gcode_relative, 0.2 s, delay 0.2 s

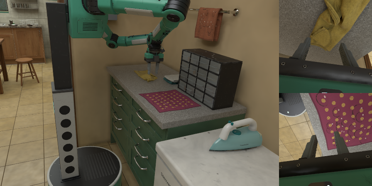R 414 -234 1099, -1 0 -100, 100 -7 0, 40. L 615 193 1063, 2 35 -94, -98 -15 -8, 68. Base. Camera -186 -1394 1485, 38 85 -38, 92 -39 5

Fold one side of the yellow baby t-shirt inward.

T2 G91 G1 X4.0 Y-6.4 Z-12.2 A-3.4 B-1.1 C7.6 S59.2
